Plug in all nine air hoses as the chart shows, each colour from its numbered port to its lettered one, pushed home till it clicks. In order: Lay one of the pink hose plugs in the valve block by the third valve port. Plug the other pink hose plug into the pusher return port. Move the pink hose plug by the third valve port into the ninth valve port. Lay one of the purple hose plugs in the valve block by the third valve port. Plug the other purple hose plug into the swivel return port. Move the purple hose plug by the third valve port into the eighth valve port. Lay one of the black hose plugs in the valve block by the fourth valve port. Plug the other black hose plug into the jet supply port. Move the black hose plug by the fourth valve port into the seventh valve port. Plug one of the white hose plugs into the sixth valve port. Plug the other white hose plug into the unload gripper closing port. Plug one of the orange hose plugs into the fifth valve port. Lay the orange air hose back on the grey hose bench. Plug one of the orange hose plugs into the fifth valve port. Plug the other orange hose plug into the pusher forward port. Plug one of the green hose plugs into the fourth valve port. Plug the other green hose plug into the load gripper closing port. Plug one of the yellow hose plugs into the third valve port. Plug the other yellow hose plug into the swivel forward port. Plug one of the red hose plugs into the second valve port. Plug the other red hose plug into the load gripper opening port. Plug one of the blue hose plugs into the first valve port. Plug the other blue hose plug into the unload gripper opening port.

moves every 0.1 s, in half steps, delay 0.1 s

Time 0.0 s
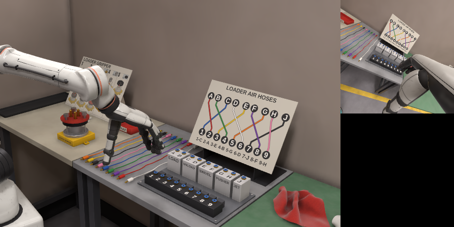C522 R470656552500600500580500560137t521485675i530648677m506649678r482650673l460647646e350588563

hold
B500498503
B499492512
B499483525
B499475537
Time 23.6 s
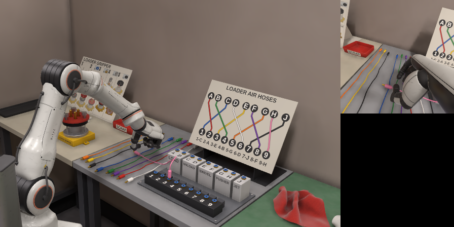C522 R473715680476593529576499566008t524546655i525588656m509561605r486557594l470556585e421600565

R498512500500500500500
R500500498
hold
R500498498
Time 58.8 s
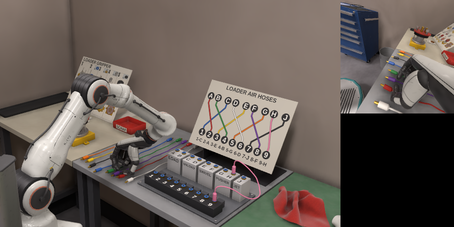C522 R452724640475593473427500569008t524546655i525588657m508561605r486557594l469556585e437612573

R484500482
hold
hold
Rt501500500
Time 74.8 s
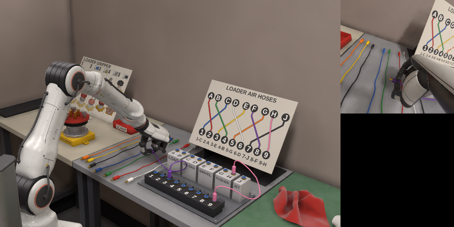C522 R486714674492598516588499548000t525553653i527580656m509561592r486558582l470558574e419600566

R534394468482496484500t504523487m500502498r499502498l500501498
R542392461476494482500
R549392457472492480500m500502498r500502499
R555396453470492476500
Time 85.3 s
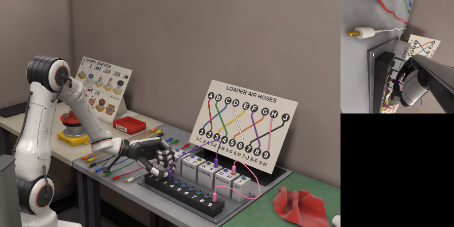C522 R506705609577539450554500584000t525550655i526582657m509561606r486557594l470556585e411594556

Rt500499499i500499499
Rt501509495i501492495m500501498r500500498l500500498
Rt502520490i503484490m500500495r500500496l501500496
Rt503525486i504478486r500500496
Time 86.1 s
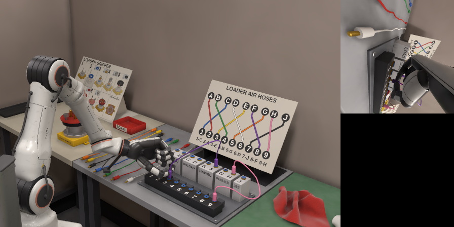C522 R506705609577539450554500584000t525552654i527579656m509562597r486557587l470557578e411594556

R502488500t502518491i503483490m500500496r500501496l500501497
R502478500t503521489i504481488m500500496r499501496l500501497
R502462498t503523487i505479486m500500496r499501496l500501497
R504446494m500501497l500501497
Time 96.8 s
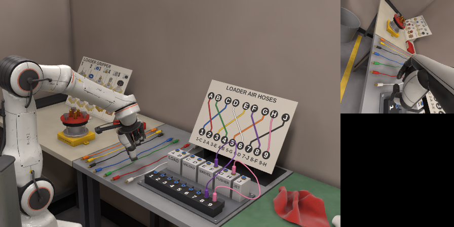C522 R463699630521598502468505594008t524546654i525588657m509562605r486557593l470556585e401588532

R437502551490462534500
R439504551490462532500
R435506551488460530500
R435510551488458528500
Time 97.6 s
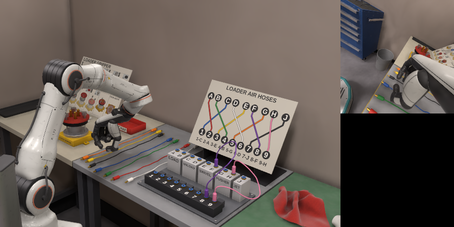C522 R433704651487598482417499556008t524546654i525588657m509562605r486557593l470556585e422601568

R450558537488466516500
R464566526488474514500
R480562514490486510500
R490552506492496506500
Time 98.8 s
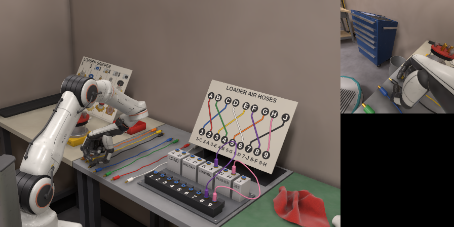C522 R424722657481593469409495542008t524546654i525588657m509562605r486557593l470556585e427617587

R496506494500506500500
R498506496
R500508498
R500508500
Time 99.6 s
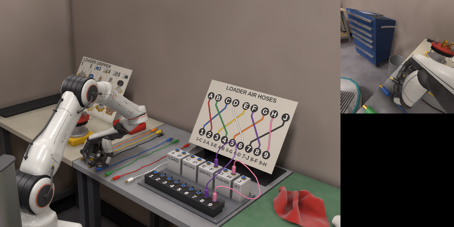C522 R423725656480593469410495544008t525546654i525588657m509562605r486557593l470556585e427617587

R500498498
hold
hold
hold
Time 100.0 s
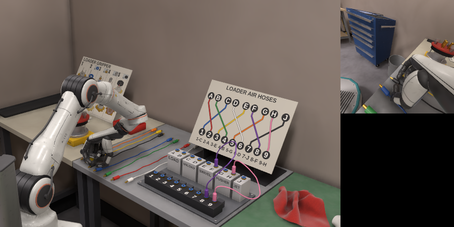C522 R423725656480593469410495544008t524546654i525588657m509562605r486557593l470556585e427617587

hold
hold
Rt500500501
hold
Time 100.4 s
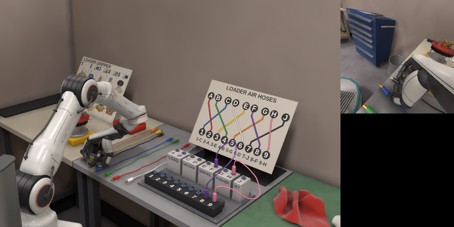C522 R423725656480593469410495544008t524546654i525588657m509562605r486557593l470556585e427617587

hold
hold
Rt500499500
Rt499500500i500499500
Rt500504500i501495500
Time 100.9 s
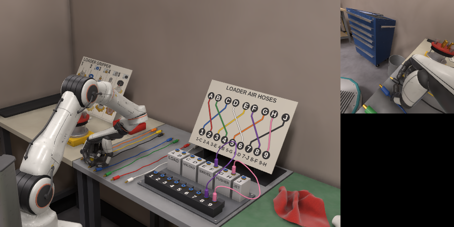C522 R423725656480593469410495544008t524546655i525588657m509562605r486557593l470556585e427617587

R500498498
Rt500504500i500494500
Rt500503500i500495500
Rt500503500i500494500
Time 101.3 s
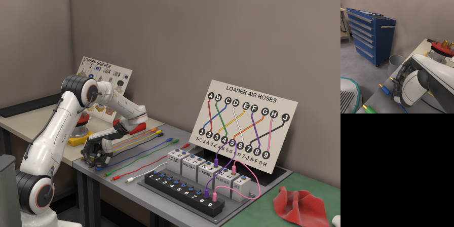C522 R423725656480593469410495544001t524550655i526583657m509562605r486557593l470556585e427617587

Rt500504498i501494497m500500499l500500499
Rt502515492i503484491m500500496r500501497l500500497
Rt503525486i505476484m500499495r500500496l501500496
Rt503525486i505476485m500500495r500500496l501501496
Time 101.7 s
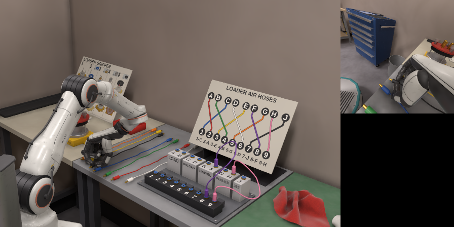C522 R423725656480593469410495544000t525552654i526579656m509562603r486558591l470556583e427617587

Rt503525486m500500495r500500496l501501496
R500498498t503523487i504478486m500500496r500500496l501501496
Rt503524487i504477485m500500496r500501496
R500480498504502498500i504477486m500500496r500501496l500501497
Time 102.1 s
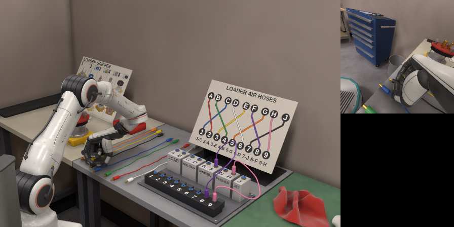C522 R424725656480593469410495544000t525552654i527579657m509561597r486557586l470557577e427617587

R500450496508502496500t502519490i503481489m500500496r499501496l500501497
R502422494514508494500t502515492i502484491m500500496r499501496l500501497
R504406492520516490500t502513493i502486492m500501496r499501496l500501497
R506398490526522486500m500501497
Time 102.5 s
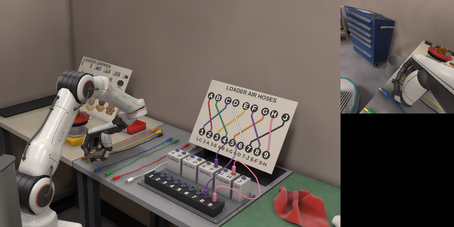C522 R424713656482596477412495548000t524552655i526579657m509562591r486558581l470558574e422606575

R504398490528526484500t502516492i503484491m500502498r500502498l500501498
R504402490528526484500t503520489i504481488l500501500
R506404490530526482500t503522488i505478486r500502500
R506408488532526482500t504525485i506475483
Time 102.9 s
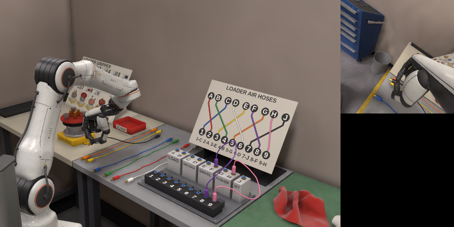C522 R426691656493600501423494563000t524552655i526579657m509564589r486560579l469560572e410592551

R504408488534526480500
R506408488536526478500
R506408488536526478500
R510414488536524478500
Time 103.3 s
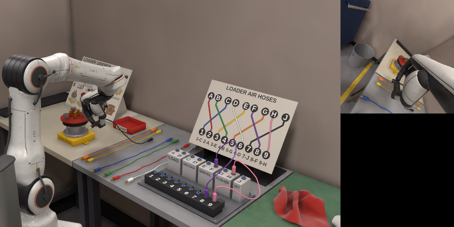C522 R428671655511596526435487575000t524552655i526579657m509564589r486561580l469560572e396588526

R516418486536526478500
R526424482534528478500
R540436475530532480500
R556454471528536480500
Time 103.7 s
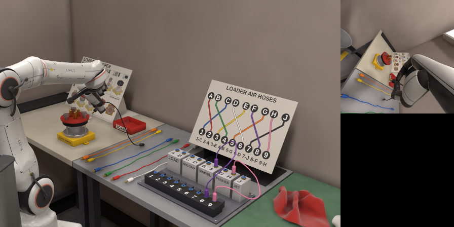C522 R434654653533583545449476582000t524552655i526579657m509564589r486561580l469560572e386591506

R568482467522538482500
R576508465514538484500
R580532467508540484500
R572544471504536486500
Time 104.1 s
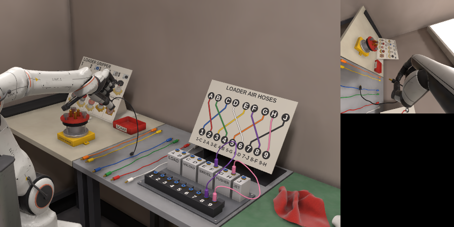C522 R450650645556571544470468590000t524552655i526579657m509564589r486561580l469560572e382595497

R558544477500528488500
R550542481498524488500
R550546481496526490500
R558558477492530488500
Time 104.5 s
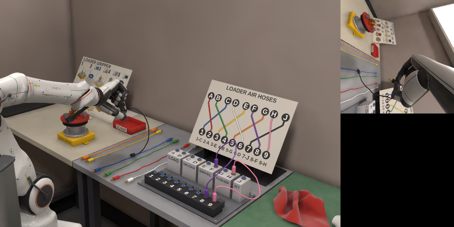C522 R463659639569565531488469594000t524552655i526579657m509564589r486561580l469560572e384594499

R568568473488534486500
R572574471484536484500
R572570471484536482500
R574572469482536482500
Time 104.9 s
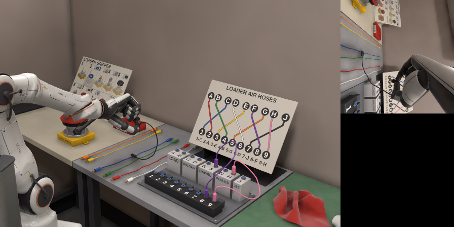C522 R478672631580560506510477597000t524552655i526579657m509564589r486561580l469560572e391589513

R574568467480536484500
R577570461478536484500
R577568455478536486500
R571558449480534486500
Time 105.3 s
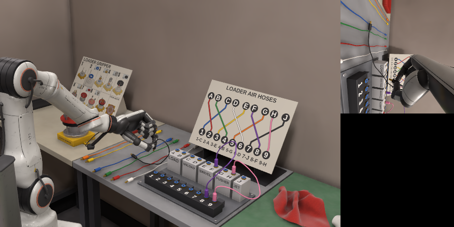C522 R495686621584549476533489594000t524552655i526579657m509564589r486561580l469560572e400588535

R567550441482532488500
R557542443486526492500
R545536449490520496500
R532536462492512500500
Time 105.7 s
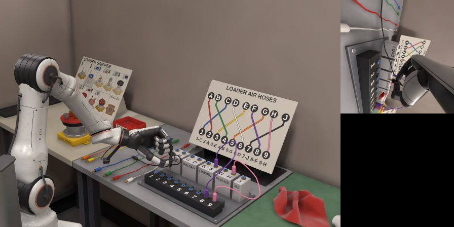C522 R508696607578540453553496585000t524552655i526579657m509564589r486561580l469560572e409591548

R520534476494506502500
R510522490496504502500
R502506498t503523487i505478486
Rt502521489i504480488r499501499
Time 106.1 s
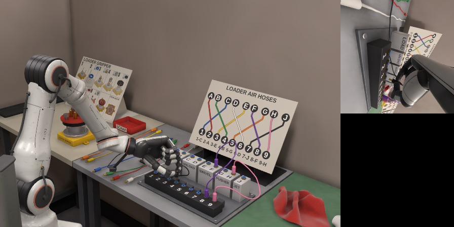C522 R512701603575539447557500582000t524552655i526579657m509564589r486561580l469560572e411592551

Rt502516491i504484490m500501499r499501498l500500499
Rt501512494i502487493
Ri498488493r500501499
R500500498t503512494
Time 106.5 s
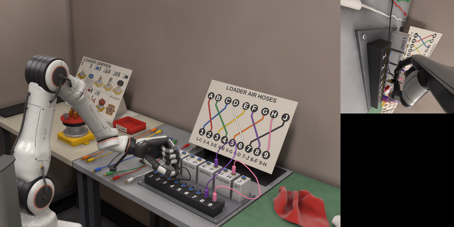C522 R512701603576539447557500582000t523553655i530578657m509565588r485561578l468560571e411592551

Rt504513493i501487492m500500501r500500501
Rl501500501
R500500498
R500506498i503487493
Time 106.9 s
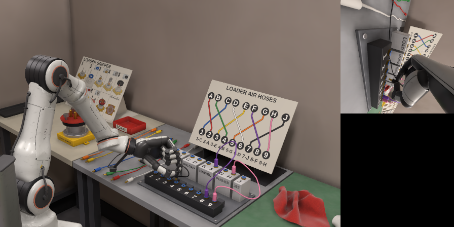C522 R512701603576539447557500582000t523552655i526579657m509565588r486561579l468560572e412592552

R500510498
R500510498
R498510498
R498510500
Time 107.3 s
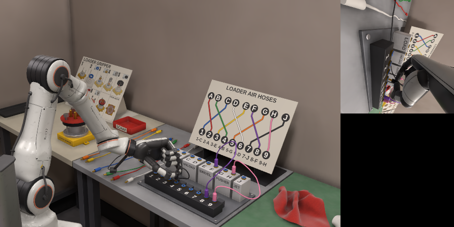C522 R512703602575539447557500582000t524552655i528578657m509565589r486561579l468560572e413593553

R498510500t504515492i502486491m500499500
R500498498t505519490i502482489
Rt506520489i502481488
hold
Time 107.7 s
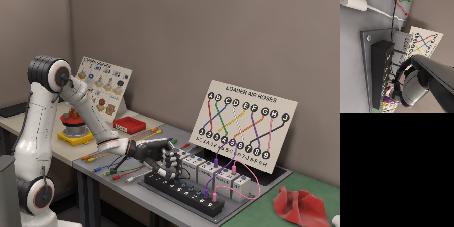C522 R512703603575539447557500582000t523552654i528578657m509564589r486561579l468560572e412593553

hold
hold
hold
Rt505518491i504483490m500501499r500501499l500500499
R498496498t505514493i503487493m500501498r500501498
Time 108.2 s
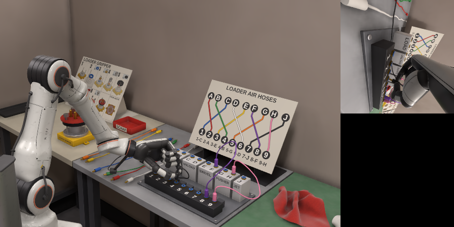C522 R512703603576539447557500582000t523552655i526579657m509564589r486561579l468560572e413593553

R500494498t504512494i502489494m500500499
Rm500500501r499500500l501500500
R502498500
R502504500
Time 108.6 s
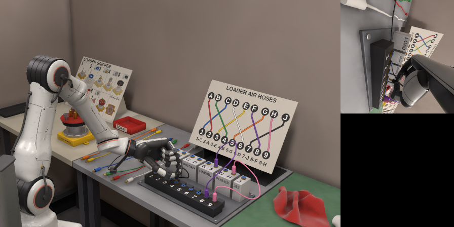C522 R512703602576539447557500582000t524552655i526579657m509564588r485562578l468560571e412593553

R500508500
R500510498
hold
R500504498t504515492i503486492l501499501
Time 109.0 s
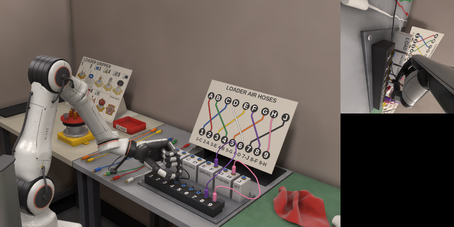C522 R512704603576539447557500582000t524552655i526579657m509565588r485562579l468560571e413593554

Rt505518491i504484490
Rt505520490i504482489
Rt504522488i500478485
Rt505523486i496474481
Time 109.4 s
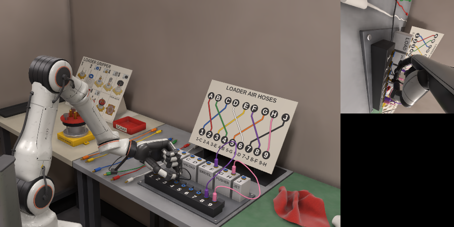C522 R513704603575539447557500582000t523553654i530579658m509565588r485562579l468559572e413593554

Rt508525485i504475483
Rt508522488i504478486
Rt508523487i504477485
R498502500t507520489i504480488r500500499l501501500
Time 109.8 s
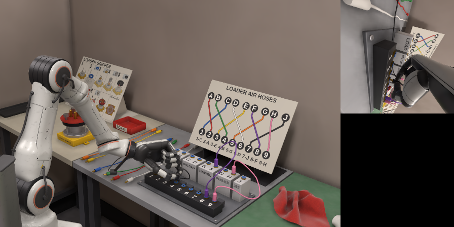C522 R512705603576539447557500582000t523553654i526579657m509565588r485562579l468559572e413593554

R496506502t507518490i504482489
R496508502t507520489i504480488
Rt508523487i505478486
Rt508525485i505476484r500500501
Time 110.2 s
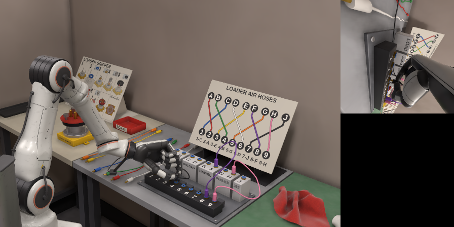C522 R512705603576539447557500582000t523553654i526579657m509565588r485562579l469560572e413594555

hold
hold
hold
R500498500
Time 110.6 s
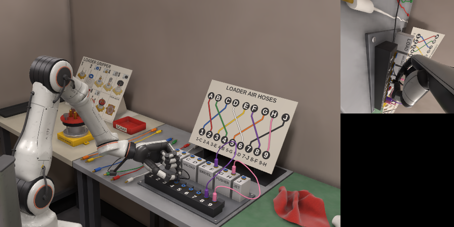C522 R512705603576539447557500582000t523553654i527579657m509565588r485562580l469560572e413594555

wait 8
Rt505515493i502486492
R498500500t500501499i500498499l500499500
R498502500500500500500t500499500i500501500r501500500l499500500
Rt500498500i500502500
Rt500498500i500502500
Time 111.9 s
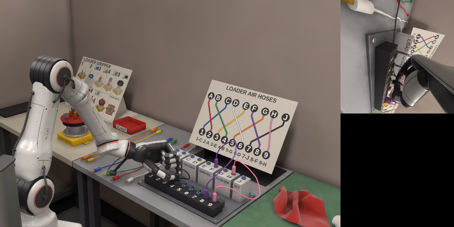C522 R512706603576539447557500582001t523551655i526581657m509565588r486562580l467560572e413594555

Rt500497500i500503500r499500500l501500500
Rt501493500i499507500m500498505r499499502l502498503
R500498498t501495500i499506499m500497510r500497508l501499505
Rt501498500m500497510r500498505l501498505
Rm500500509r500498508l502496505
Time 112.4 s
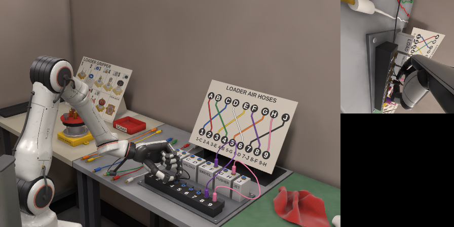C522 R512706603576539447557500582008t524545655i525587657m509562596r486559585l468558576e414594555

Rm500500507r500498507l501497505
Rm500500503l500501504
R492488504m499500503r500500503l500501504
R478468516500500502500
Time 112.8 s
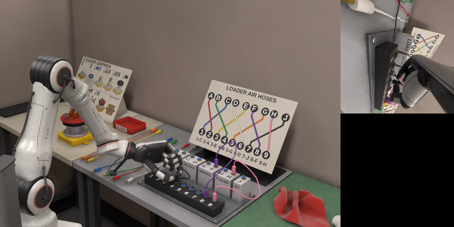C522 R512706603575539447557500582008t524546655i525588657m509561604r486557592l469556582e413594555

R464454532506500508500r500500501
R457456551514502518500
R455466563520504526500
R457478573524504532500
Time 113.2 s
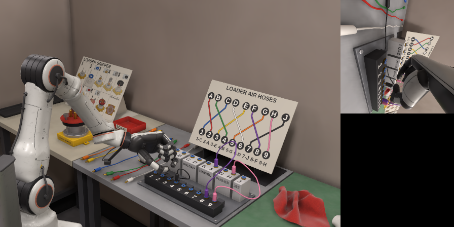C522 R504698612571549450558500582008t524546655i525588657m508561605r486557594l469556584e407591548

R461486575528504536500
R467492566528504538500
R469490566530504538500
R471490560530504538500
